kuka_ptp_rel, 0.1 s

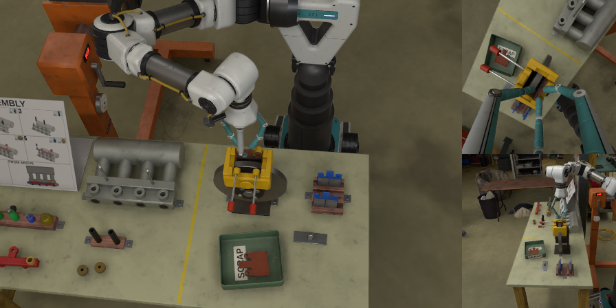R joints 118 49 -94 110 -72 97 58, 442 -143 1051, 2 1 -100, -100 -7 -2, 20, tips 0 -16 199, 14 8 199, -14 8 199. Torso joints 294. Camera 1211 54 2319, -50 -16 -85, -17 98 -8

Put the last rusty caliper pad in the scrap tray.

PTP_REL {A1 -0.08, A2 -0.09, A3 0.03, A4 -0.09, A5 -0.05, A6 -0.02, A7 0.01}
GRIP(19.8)
